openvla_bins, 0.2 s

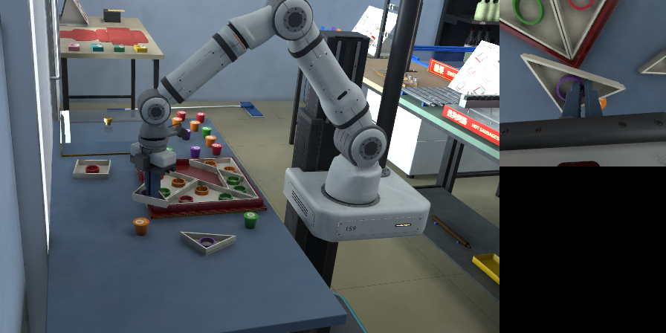R -239 67 1326, -9 91 40, 80 30 -52, 5. Base. Camera 1478, 9 -91 -40

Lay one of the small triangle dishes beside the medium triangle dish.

148 120 155 127 136 132 1 128 128 128
